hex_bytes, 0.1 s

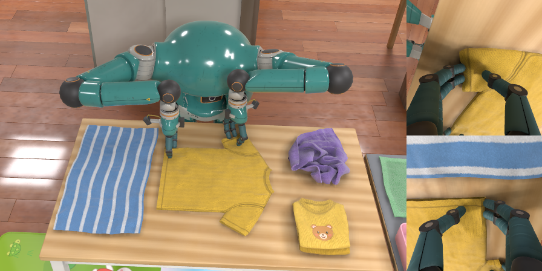R -85 1195 1216, 0 100 -4, 3 4 100, 31, tips 0 -24 145, 12 24 146, -12 24 146. L 133 1195 1272, 2 100 -5, 46 -6 -89, 30, tips 0 23 146, 12 -24 146, -12 -25 146. Base. Camera 1993, 1 68 73, 100 -2 0

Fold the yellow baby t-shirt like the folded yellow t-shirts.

7FC7F1803800800800CEB80080E80D8007EA80B8007E780B80D81E802800800800D2D8007EE80180081B7FC800800800800800800
